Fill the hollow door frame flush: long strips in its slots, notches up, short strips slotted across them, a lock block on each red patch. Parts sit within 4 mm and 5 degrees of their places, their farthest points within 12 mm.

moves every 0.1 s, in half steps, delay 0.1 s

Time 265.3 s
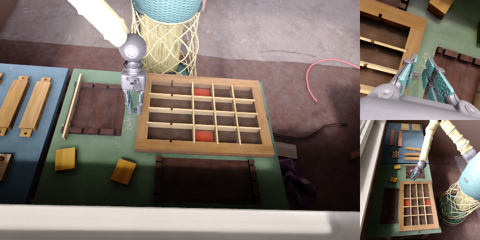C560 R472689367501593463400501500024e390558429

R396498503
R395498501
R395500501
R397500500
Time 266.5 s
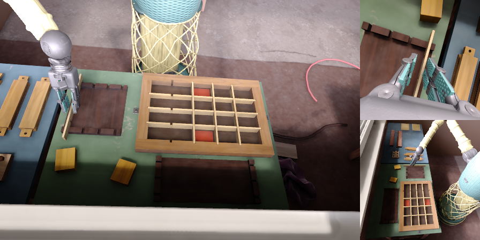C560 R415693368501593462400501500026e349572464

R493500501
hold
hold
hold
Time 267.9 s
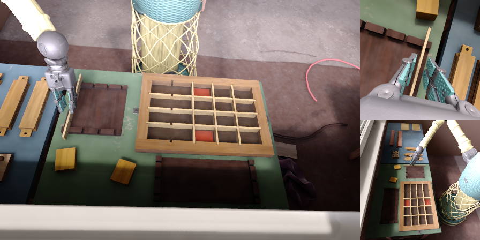C560 R413694368500593462400500500026e348573464

R500520500
R500526500
R500524500500500500490
R501516502
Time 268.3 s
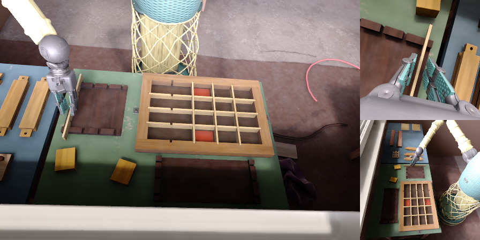C560 R413698368500593462400500500026e348574463

hold
R503500500
hold
R501500502500500500484
R501500502
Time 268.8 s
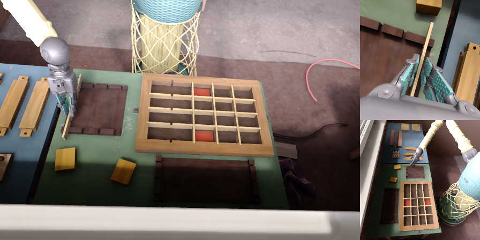C560 R413700368500593462400500500016e348576462

hold
hold
hold
hold
R500494500
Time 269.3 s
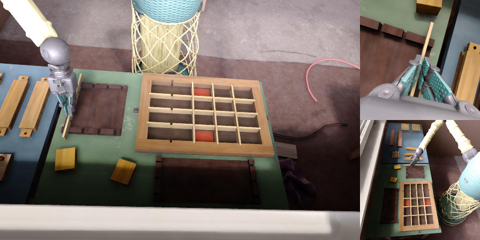C560 R413700368500593462400500500006e348576462

R500488500
R503476500
R504466502
R508458501
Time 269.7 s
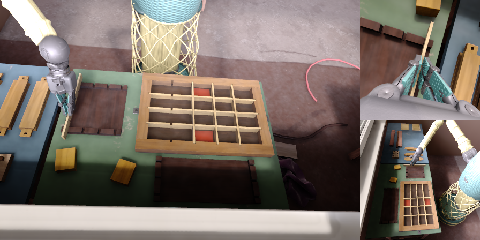C560 R413697368501593462400501500006e348574463

R516454500
R528458499
R543468500
R558480500
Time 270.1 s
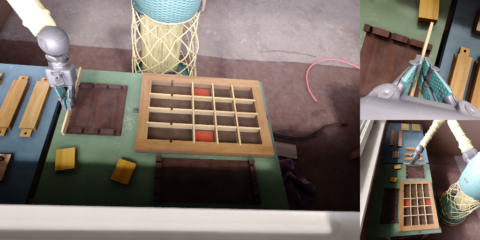C560 R416688368500593462400501500006e350569465

R571490499
R587496499
R598498500
R605500499497500500500
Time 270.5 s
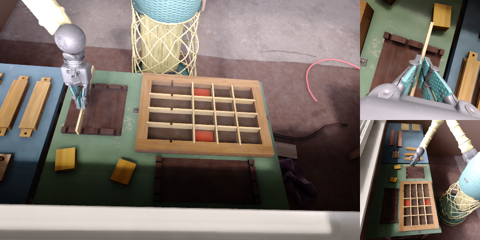C560 R431686367500593463400500501006e359563456

R611500499
R613500500
R613498500
R612498498
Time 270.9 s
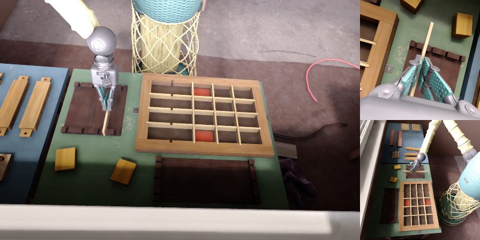C560 R454686367499592461400500501006e376558441

R612498498
R612500498499498498500
R613500500
R608502499
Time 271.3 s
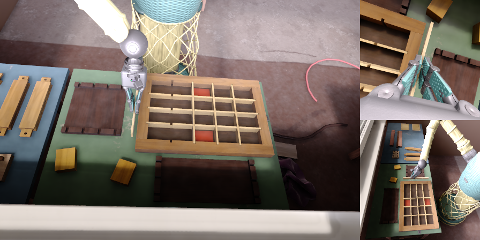C560 R478686367500592461400500500006e397554428

R599506499499500498500
R585510498
R572512498
R558512500
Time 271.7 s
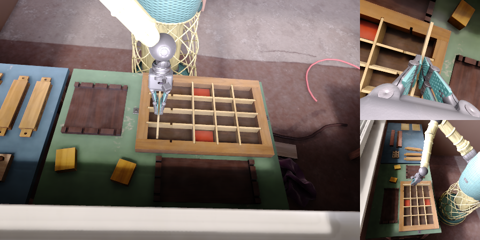C560 R500687367500592461400500500006e416554419

R545512500
R530508501
R517504501
R507500499
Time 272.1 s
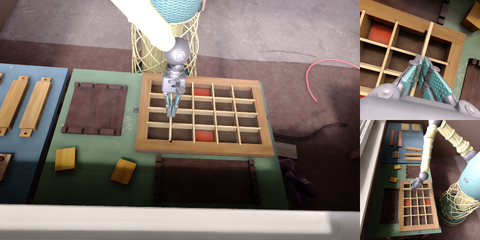C560 R510690367500592461400500500006e426556415

R503500500
hold
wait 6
R500502500
R498506501
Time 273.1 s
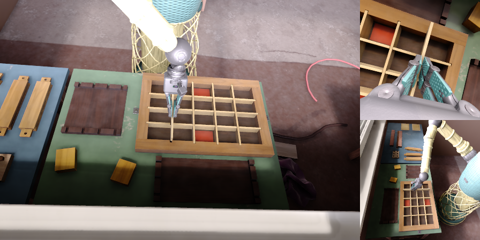C560 R511690367501592461400501500006e426556415

R498510501
R501510502
R503508503
R502508506
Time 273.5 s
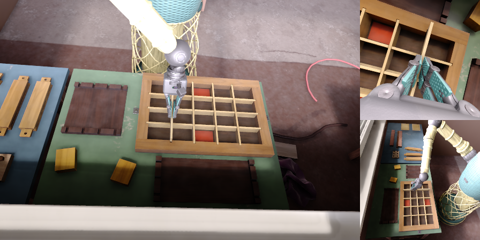C560 R511692367501592461400501500006e427557414

R501510504
R500510503
R500510500
R501510502
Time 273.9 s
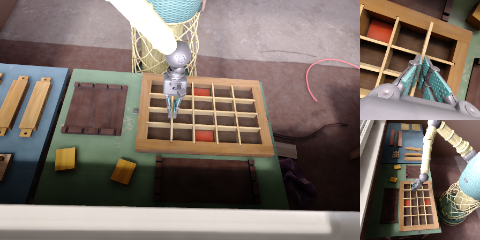C560 R511693367501592461400501500006e427558413

R501510502
R500512500
R500512500
R502510499503500500500
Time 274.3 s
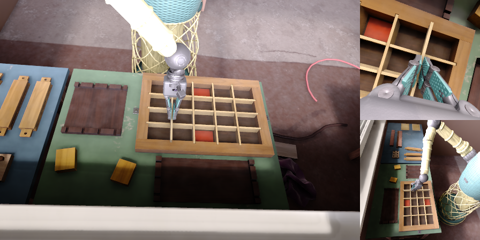C560 R511696367500592461400501500006e428559412

R502512499
R501514502
R501512502
R501510502
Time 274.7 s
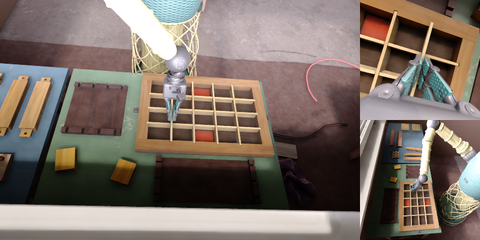C560 R511698367500593462400500500006e429561411

R500512500
R500512500
hold
hold
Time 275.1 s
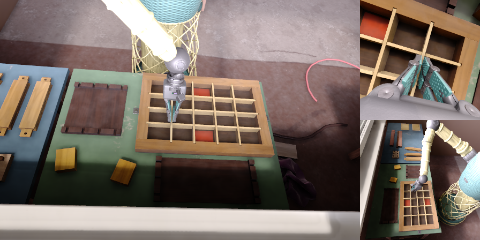C560 R511700367500592462400500500006e429562410

R500504500500500500514
R500500500
R500498500
hold
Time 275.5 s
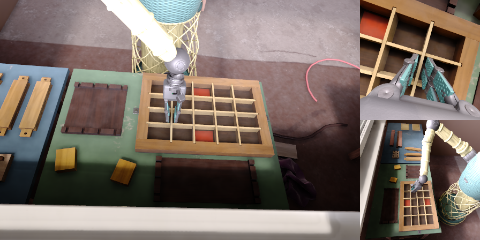C560 R511700367500592462400500500020e429562410

hold
hold
hold
hold
R501494502
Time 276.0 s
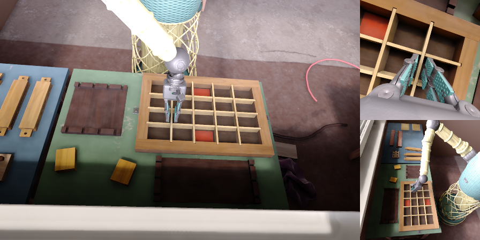C560 R511700367500592462400500500020e429562410

R502488499500500500504
R502480499
R497472497500500500512
R492468491500502500500
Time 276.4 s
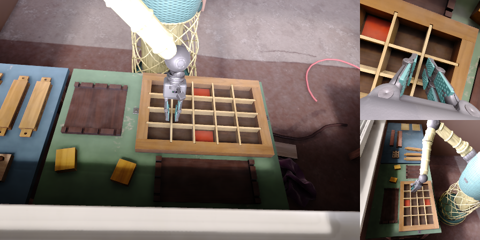C560 R511696367501592462400501500028e428561411

R487468482500504500508
R481476469500504500500
R473486460500506500508
R463494448500508500500
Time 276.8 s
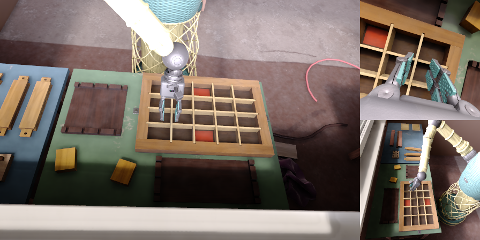C560 R507691362500592462400501503045e425558414

R456498437503508500508
R450500427503510500500
R443500419500510500508
R441500416500512500500
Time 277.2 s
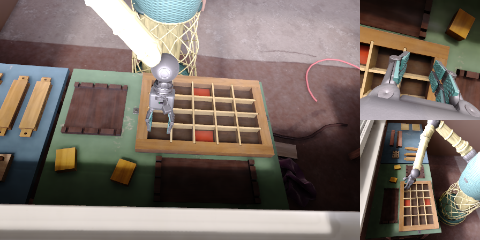C560 R497690348497593464400501510063e419561414

R442500415500512500508
R442500415500512500500
R442502415500512500508
R442502418500512500500
